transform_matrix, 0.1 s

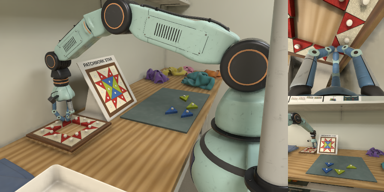R 658 -15 41, 0 -1 -100, 99 -14 0, 7, tips 0 -12 146, 10 5 147, -9 5 146. Base. Camera -2 550 419, 42 -85 -33, -90 -45 1
matrix: 0.139 0.990 0.002 0.658 0.990 -0.139 -0.006 -0.015 -0.006 0.003 -1.000 0.041; gripper: 0.007; thumb: 0.000 -0.012 0.146; index: 0.010 0.005 0.147; middle: -0.009 0.005 0.146
base: 0.000 0.000 0.000

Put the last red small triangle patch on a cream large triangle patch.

matrix: 0.139 0.990 0.001 0.658 0.990 -0.139 -0.006 -0.015 -0.006 0.002 -1.000 0.039; gripper: 0.014; thumb: 0.000 -0.016 0.146; index: 0.014 0.008 0.147; middle: -0.014 0.008 0.146
